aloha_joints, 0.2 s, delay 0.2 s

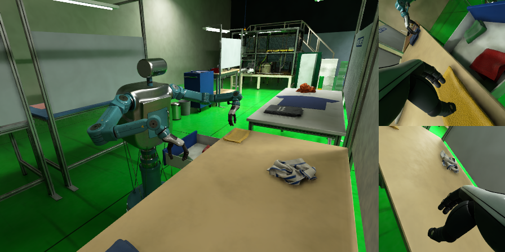R joints 66 61 -52 110 69 -66 13, 535 -265 923, 0 0 -100, 86 50 0, 47, tips 15 16 124, 21 78 125, 4 78 125. L joints 59 58 -31 66 100 -93 -92, 523 436 901, 17 0 -98, -3 100 0, 49, tips 15 -14 124, 21 -79 125, 4 -79 125. Torso joints 249. Base. Camera 1155 -978 1435, -57 75 -34, 81 59 -3
[1.038, 1.017, -0.544, 1.159, 1.741, -1.626, -1.610, 0.51, 0.015, -0.014, 0.124, 0.021, -0.079, 0.125, 0.004, -0.079, 0.125, 1.153, 1.060, -0.912, 1.913, 1.208, -1.150, 0.226, 0.49, 0.015, 0.016, 0.124, 0.021, 0.078, 0.125, 0.004, 0.078, 0.125, 0.249, 0.000, 0.000, 0.000]

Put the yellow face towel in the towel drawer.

[1.086, 0.920, -0.564, 0.972, 1.668, -1.570, -1.755, 0.51, 0.015, -0.014, 0.124, 0.021, -0.079, 0.125, 0.004, -0.079, 0.125, 1.153, 1.060, -0.913, 1.913, 1.208, -1.151, 0.225, 0.49, 0.015, 0.016, 0.124, 0.021, 0.078, 0.125, 0.004, 0.078, 0.125, 0.249, 0.000, 0.000, 0.000]
